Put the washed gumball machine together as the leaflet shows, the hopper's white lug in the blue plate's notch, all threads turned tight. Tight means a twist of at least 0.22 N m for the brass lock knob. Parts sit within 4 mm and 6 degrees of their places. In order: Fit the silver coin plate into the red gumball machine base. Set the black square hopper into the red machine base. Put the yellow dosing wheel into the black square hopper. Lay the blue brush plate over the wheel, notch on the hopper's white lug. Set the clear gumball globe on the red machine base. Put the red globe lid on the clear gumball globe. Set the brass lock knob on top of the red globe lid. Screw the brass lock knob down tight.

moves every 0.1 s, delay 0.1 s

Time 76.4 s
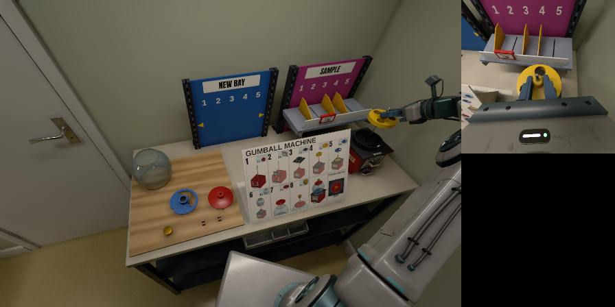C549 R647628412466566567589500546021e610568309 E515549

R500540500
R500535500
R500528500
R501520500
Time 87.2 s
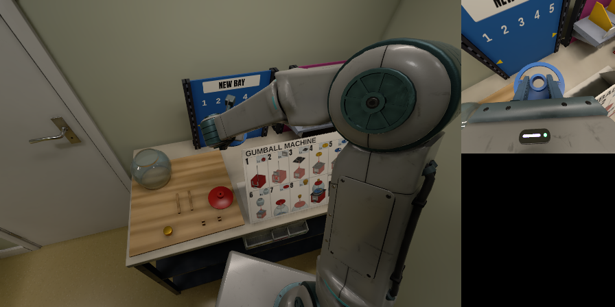C549 R506622388513567573598500482035e545527293 E515549

R552492517500494500500
R553493516501494500500
R553493516501494500500
R553493516501495500500
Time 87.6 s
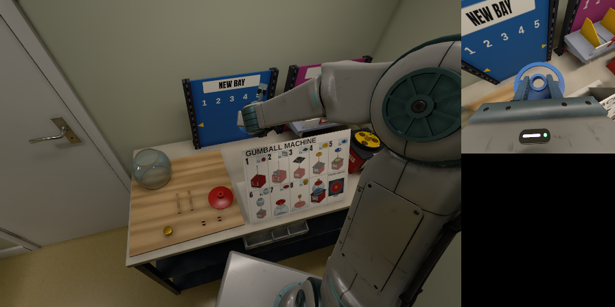C549 R527619396507566575600501491035e551525287 E515549

R552493516500495500500
R553494516500494500500
R553493515501494500500
R554493514501494500500e509503505
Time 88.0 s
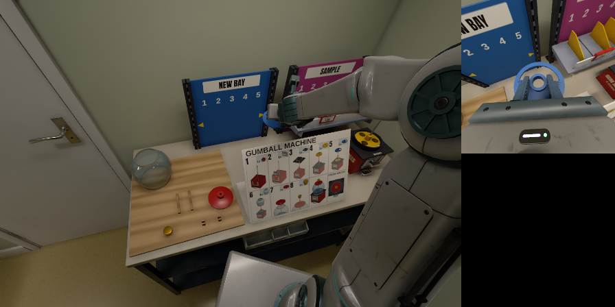C549 R549616403500566575600501499035e558526287 E515549

R553493512501494500500e504503507
R552492511501494500500e508505509
R554493509500494499500e516507510
R556493507500493499500
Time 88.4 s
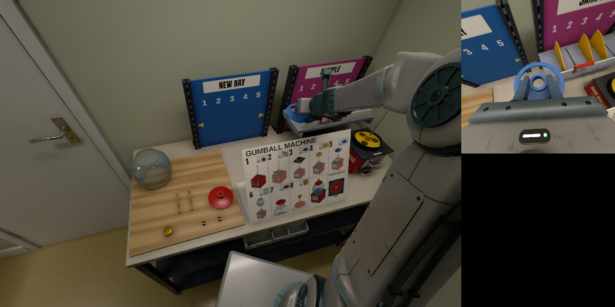C549 R571614408494565575600501508035e562527291 E515549

R554493506500492500500
R554493503500491500500
R554494501500490500500
R555494499500490499500
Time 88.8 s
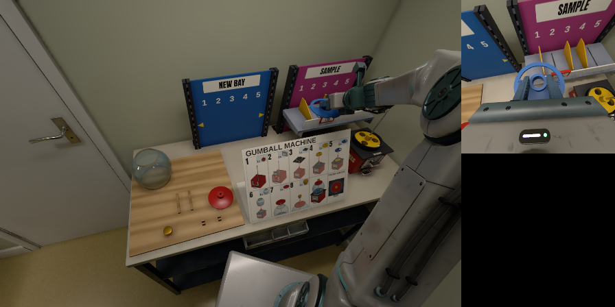C549 R593611410485566574598500520035e572532296 E515549

R554494498500491499500
R552493498500491500500
R548494498499492500500
R543495498499493500500
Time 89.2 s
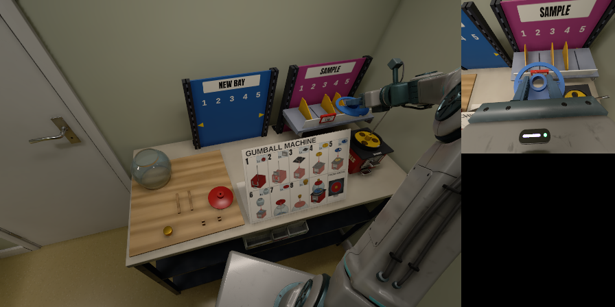C549 R615609409475566571594500533035e584539301 E515549

R533496498500494500500
R524497498501495500500
R514498499
hold
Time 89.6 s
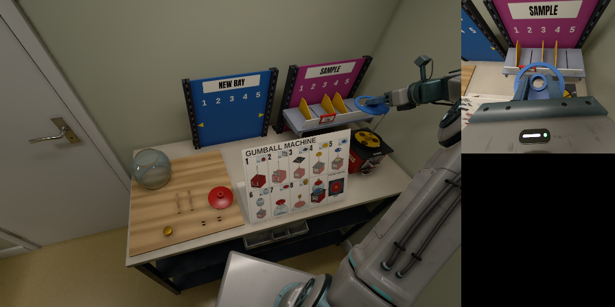C549 R628607409469566568591500541035e591545304 E515549

R500499500500500499500
R499500500
R501500500
R511500502
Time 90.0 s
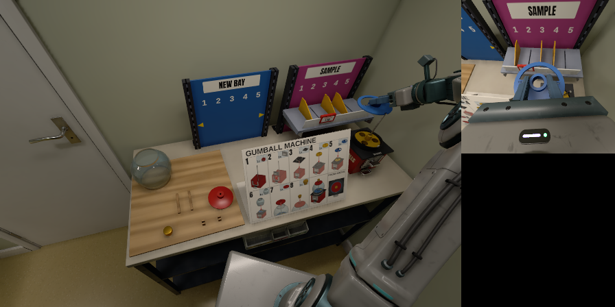C549 R629607409470567568591500541035e591545304 E515549

R523500503
R535502505499500501500
R539504506
R533515505
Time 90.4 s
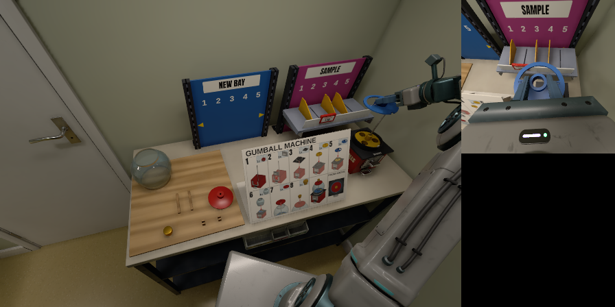C549 R639608410469567567591501541035e599555308 E515549

R522527503
R510536502
R503540501
R500543500
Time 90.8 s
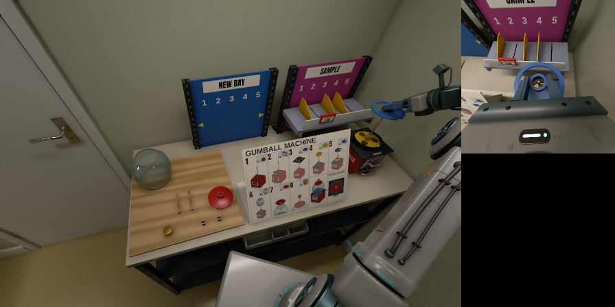C549 R647619412469567567591501541035e604563311 E515549

R500543500
R500541500
R500537500
R500531500
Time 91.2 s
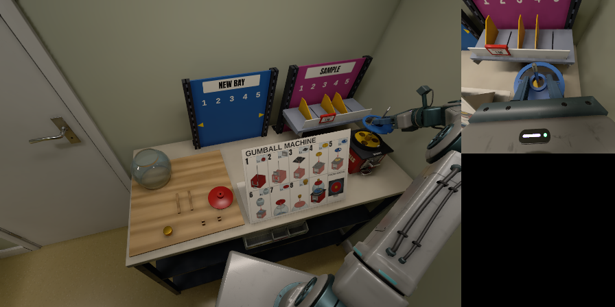C549 R647637412469567567591501541035e607568313 E515549

R501523500
R500513500
hold
hold
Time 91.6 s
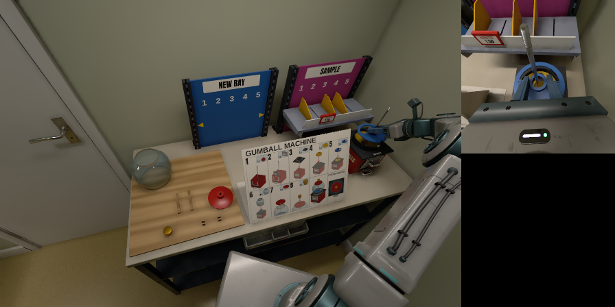C549 R647645412469567568591501541035e608571313 E515549

hold
R500503499
R500506498
R500508499
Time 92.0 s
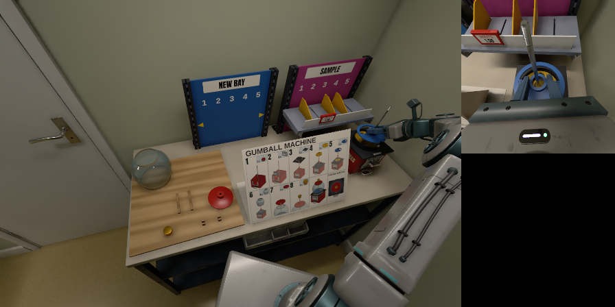C549 R647646412469567567591501541035e609571313 E515549

R500507500
R500507500
R500507499
R500508499
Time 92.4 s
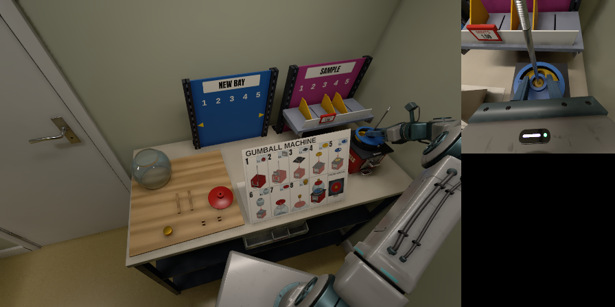C549 R647649411469567567591501541035e609573314 E515549

R500508500
hold
hold
R500501500
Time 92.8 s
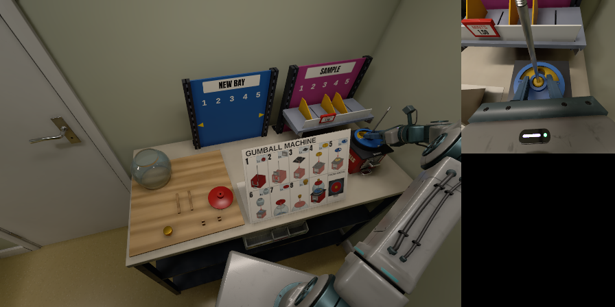C549 R647651411469567568591501541035e610574314 E515549

hold
R500501500500500500517
hold
hold
hold
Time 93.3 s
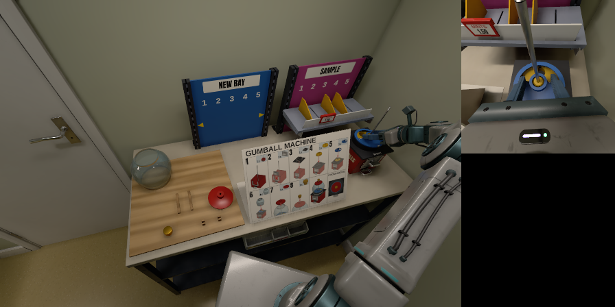C549 R647652411469567567591501541052e610574314 E515549

R501498499
R503491493
R506482486
R507475481
R504474479
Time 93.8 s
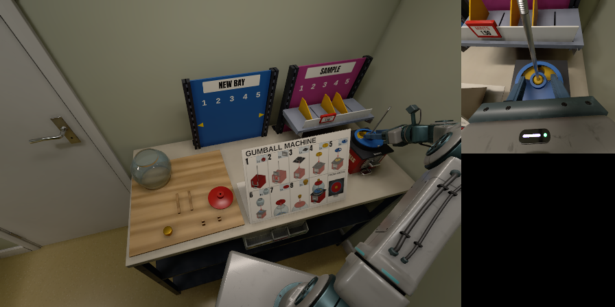C549 R649647408469567568591501541052e610569310 E515549

R490475481500498501500
R474476481499497501500
R461476481499496501500
R455475480499496501500
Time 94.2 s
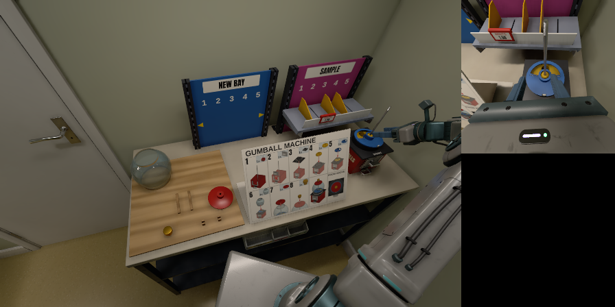C549 R643637399467567566590502543052e604556304 E515549

R454475480499496502500
R453474480498496502540
R453475480498495502540
R453475479499495502540
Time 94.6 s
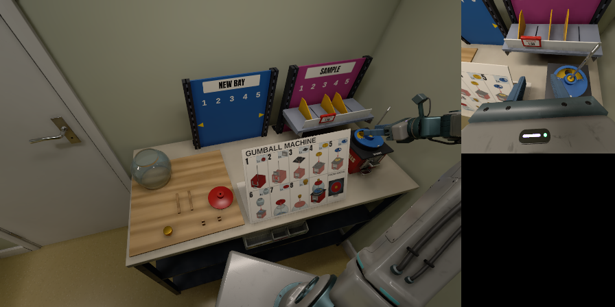C549 R624626391462567564588504548078e592541295 E515549

R452476480499496502519
R450478482499496502500
R447481486499495502500
R447485488498495501500
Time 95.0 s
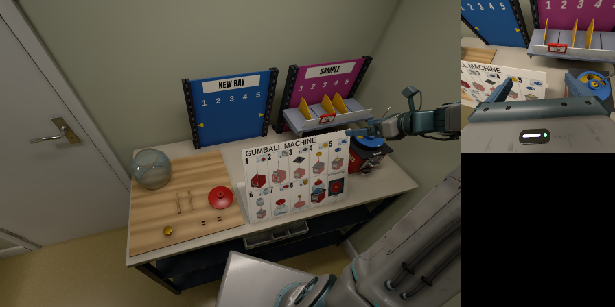C549 R604616383457567561585507553110e580531287 E515549

R447488491498495501500
R445491493499496500500
R444495496499496499500
R444499498498496499500
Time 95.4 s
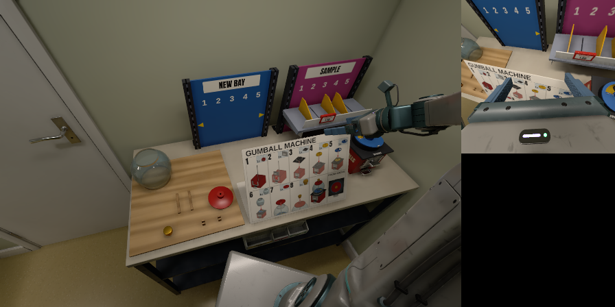C549 R581612379453568557581508558110e568525281 E515549

R444503502498495499500
R445506505498496499500
R445507506499496499500
R445508506499496499500
